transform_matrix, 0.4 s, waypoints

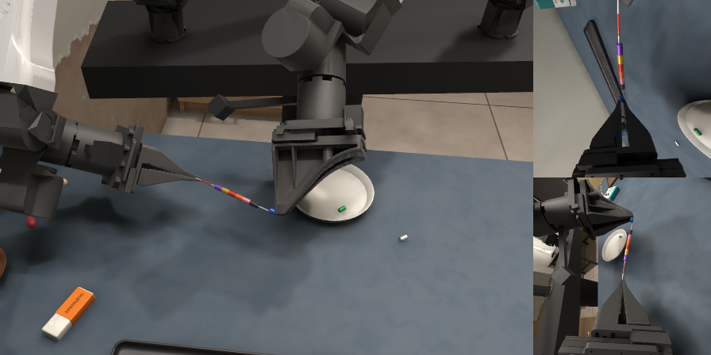R 443 -229 71, -15 86 -49, 64 -30 -71, 0. L 506 -121 84, 82 -6 -57, -53 30 -79, 5. Camera 913 -154 525, -72 3 -70, 3 100 1
right matrix: 0.755 0.638 -0.153 0.443 0.423 -0.295 0.856 -0.229 0.501 -0.711 -0.493 0.071; gripper: 0.000
left matrix: -0.222 -0.533 0.817 0.506 -0.952 0.298 -0.065 -0.121 -0.209 -0.792 -0.573 0.084; gripper: 0.005

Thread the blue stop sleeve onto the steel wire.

right matrix: 0.757 0.636 -0.152 0.442 0.421 -0.297 0.857 -0.228 0.500 -0.712 -0.493 0.071
left matrix: -0.223 -0.532 0.817 0.505 -0.952 0.300 -0.065 -0.120 -0.210 -0.792 -0.574 0.083; gripper: 0.000
